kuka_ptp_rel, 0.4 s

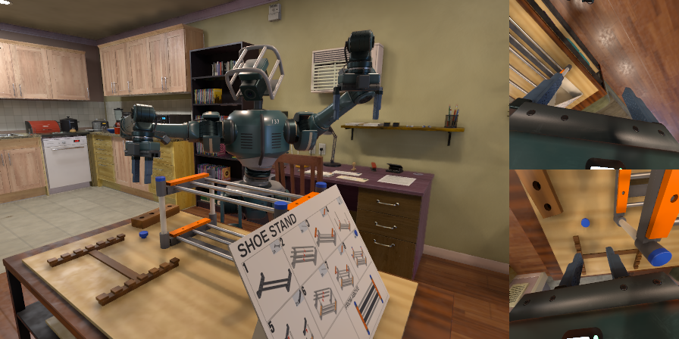R joints 115 83 -102 109 -90 95 -119, 406 -435 217, 15 -6 -99, 58 81 4, 43. L joints 129 30 -103 62 -63 112 -153, 509 229 419, -1 0 -100, 10 99 0, 110. Torso joints 383. Base. Camera 1355 -199 436, -97 13 -20, 14 99 0

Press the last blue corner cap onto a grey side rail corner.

R: PTP_REL {A1 -12.45, A2 -0.30, A3 -5.50, A4 -4.08, A5 -1.10, A6 -11.77, A7 7.43}
L: PTP_REL {A1 0.06, A2 0.05, A3 0.02, A4 0.14, A5 0.03, A6 0.00, A7 0.10}
